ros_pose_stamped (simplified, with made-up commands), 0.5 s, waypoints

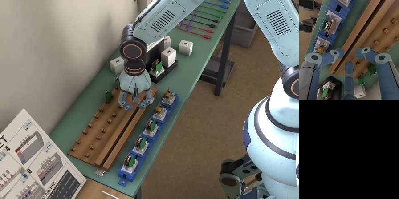R 438 62 101, 1 1 -100, 98 -20 1, 24, tips 0 -20 147, 17 10 146, -17 10 147. Base. Camera 215 805 1031, 15 -63 -76, -97 -23 0
pose: {position: {x: 0.4381, y: 0.0617, z: 0.1013}, orientation: {x: 0.776, y: 0.631, z: 0.008, w: 0.001}}
gripper: {position: 0.0242}
thumb: {thumb_x: 0.0000, thumb_y: -0.0202, thumb_z: 0.1467}
index: {index_x: 0.0174, index_y: 0.0100, index_z: 0.1465}
middle: {middle_x: -0.0174, middle_y: 0.0098, middle_z: 0.1467}
base: {forward: 0.0000, left: 0.0000, turn_left: 0.000}

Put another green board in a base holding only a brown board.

pose: {position: {x: 0.5451, y: -0.0052, z: 0.0808}, orientation: {x: 0.778, y: 0.628, z: 0.003, w: -0.001}}
gripper: {position: 0.0246}
thumb: {thumb_x: 0.0000, thumb_y: -0.0207, thumb_z: 0.1467}
index: {index_x: 0.0170, index_y: 0.0104, index_z: 0.1465}
middle: {middle_x: -0.0170, middle_y: 0.0101, middle_z: 0.1467}
base: {forward: -0.0001, left: 0.0000, turn_left: 0.000}
